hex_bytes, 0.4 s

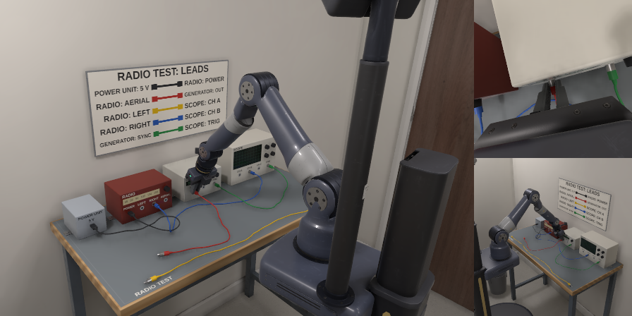R -140 691 1362, -29 90 33, 74 0 67, 13. Base. Camera 744, 1 37 93, 100 -4 0

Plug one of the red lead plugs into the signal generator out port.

7D87FE7F08027DC7FDB8B804800800
